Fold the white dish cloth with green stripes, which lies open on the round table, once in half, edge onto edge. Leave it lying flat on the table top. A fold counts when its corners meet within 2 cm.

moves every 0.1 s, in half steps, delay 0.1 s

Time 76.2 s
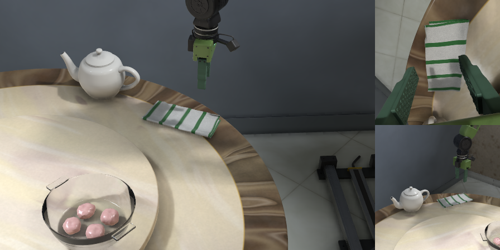C538 R513743606497600496481495402060e574583586

R508496493504500498500
hold
R500502500
hold
hold
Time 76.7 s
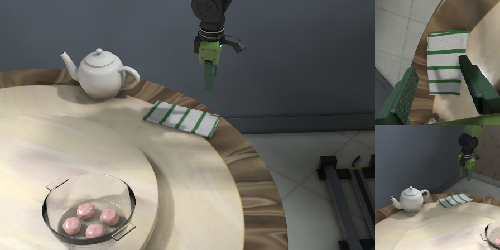C538 R516741604500600500481500402060e576581582

hold
hold
hold
hold
hold
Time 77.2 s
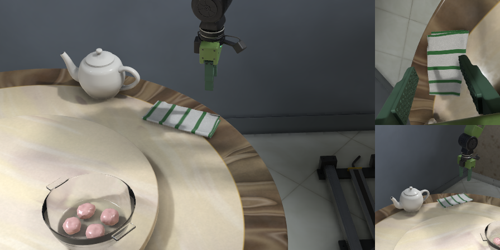C538 R516741604500600500481500402060e575581582

hold
hold
hold
hold
hold
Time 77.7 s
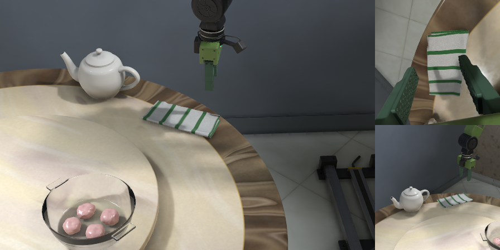C538 R516741604500600500481500402060e575581582

done
